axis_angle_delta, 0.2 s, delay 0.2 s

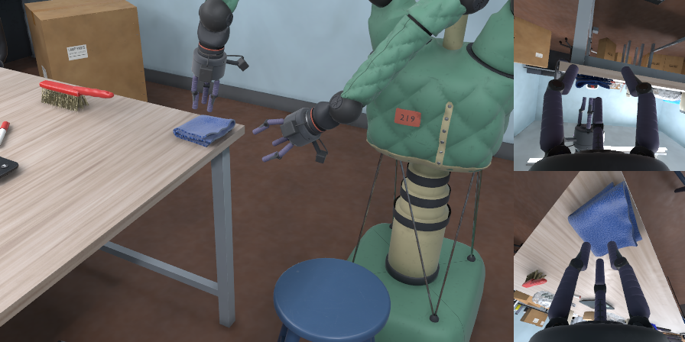R 400 -526 841, -2 -22 -97, 7 97 -22, 31. L 396 -343 765, 3 -82 -58, 77 39 -51, 71. Camera 1494 237 1417, -75 -42 -51, -48 88 0

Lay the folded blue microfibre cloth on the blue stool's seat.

right position: -0.6 -3.1 -2.5; rotation: 1.00 -0.10 0.00 17.2
left position: 0.2 -7.2 -1.9; rotation: -0.81 -0.44 -0.38 16.7
